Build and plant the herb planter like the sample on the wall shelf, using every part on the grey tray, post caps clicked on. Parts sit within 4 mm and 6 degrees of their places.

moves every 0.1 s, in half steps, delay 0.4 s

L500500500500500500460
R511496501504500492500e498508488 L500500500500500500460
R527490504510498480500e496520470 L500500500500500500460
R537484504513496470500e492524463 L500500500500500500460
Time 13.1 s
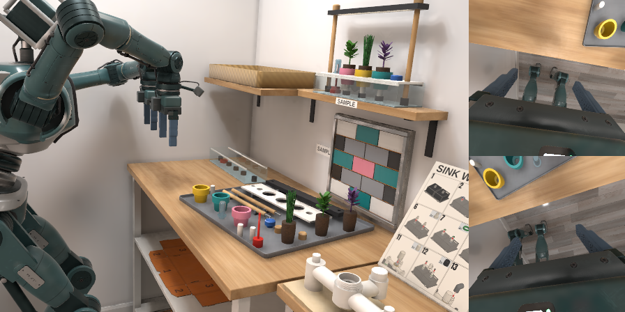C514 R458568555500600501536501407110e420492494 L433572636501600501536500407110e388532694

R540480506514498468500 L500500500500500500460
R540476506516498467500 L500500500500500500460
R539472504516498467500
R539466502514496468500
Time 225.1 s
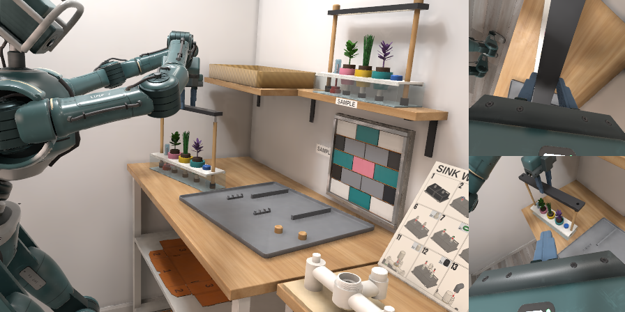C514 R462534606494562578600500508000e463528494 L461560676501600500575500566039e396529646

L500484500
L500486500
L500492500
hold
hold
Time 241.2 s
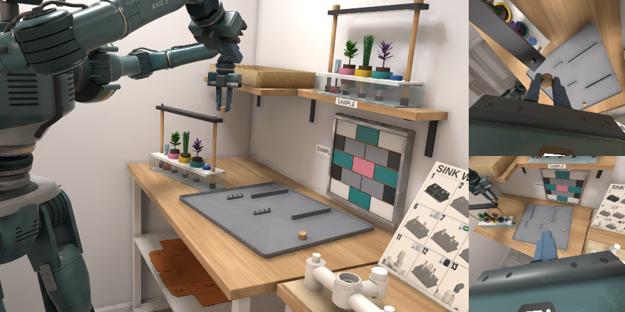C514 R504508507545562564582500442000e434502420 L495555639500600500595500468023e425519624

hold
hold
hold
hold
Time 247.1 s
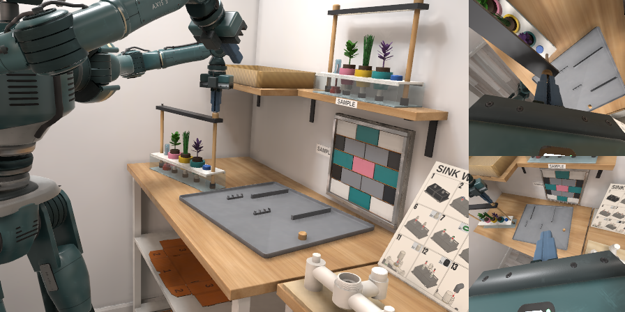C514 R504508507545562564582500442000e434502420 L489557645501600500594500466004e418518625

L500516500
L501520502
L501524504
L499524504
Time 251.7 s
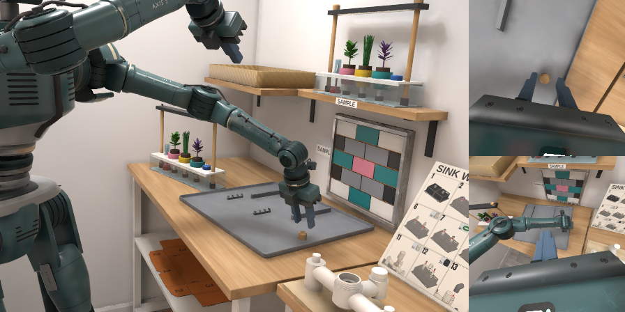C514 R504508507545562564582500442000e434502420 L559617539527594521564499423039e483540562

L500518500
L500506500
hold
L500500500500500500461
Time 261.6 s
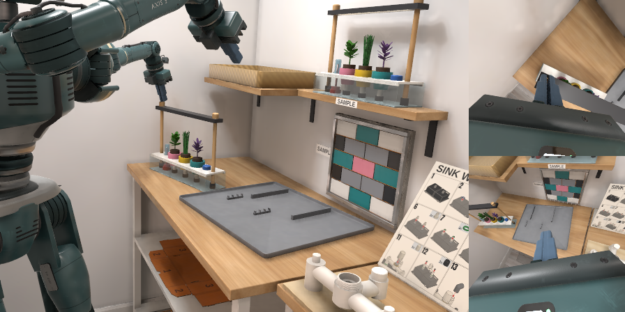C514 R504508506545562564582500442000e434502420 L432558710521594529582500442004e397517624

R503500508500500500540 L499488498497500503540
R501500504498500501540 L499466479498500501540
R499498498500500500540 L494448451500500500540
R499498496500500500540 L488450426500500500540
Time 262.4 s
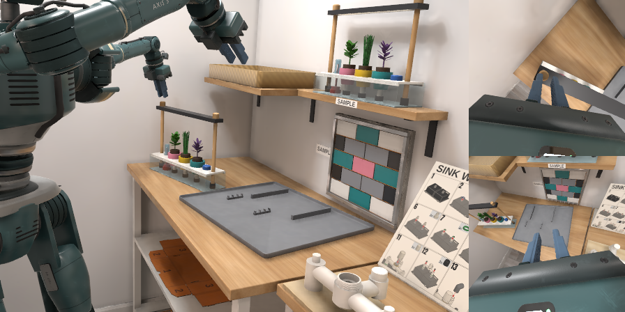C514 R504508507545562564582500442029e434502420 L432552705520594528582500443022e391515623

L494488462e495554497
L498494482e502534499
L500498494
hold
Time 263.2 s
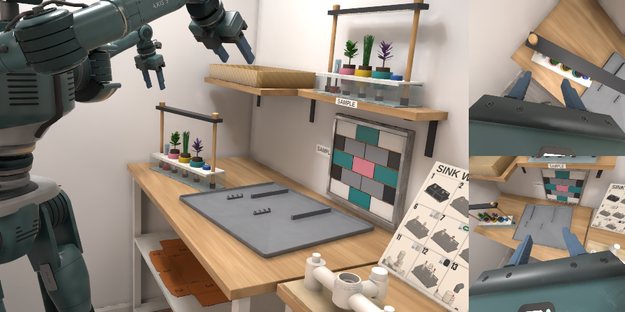C514 R504508507545563564582500442060e434502420 L429544683520594528582500443060e374523616

hold
hold
hold
hold
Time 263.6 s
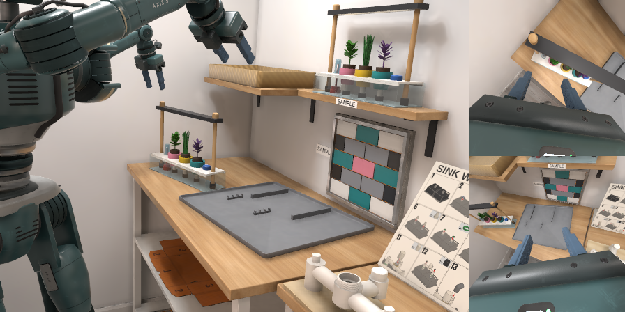C514 R504508507545563564582500442060e434502420 L429544683520594528582500443060e374523616

hold
hold
hold
hold
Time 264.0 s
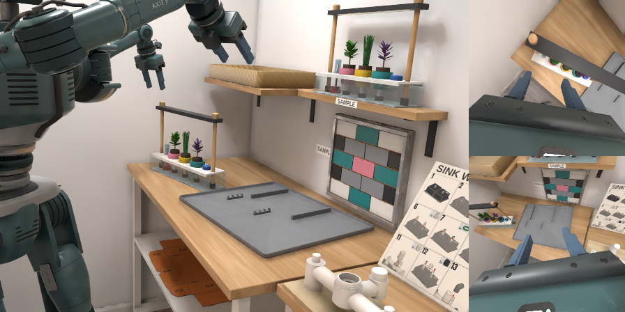C514 R504508507545563564582500442060e434502420 L429544683520594528582500443060e374523616

hold
hold
hold
hold
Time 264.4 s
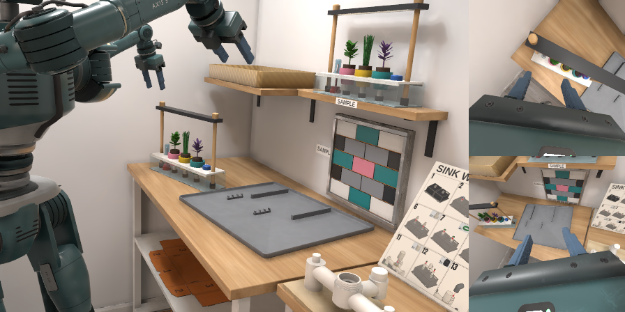C514 R504508507545563564582500442060e434502420 L429544683520594528582500443060e374523616

done
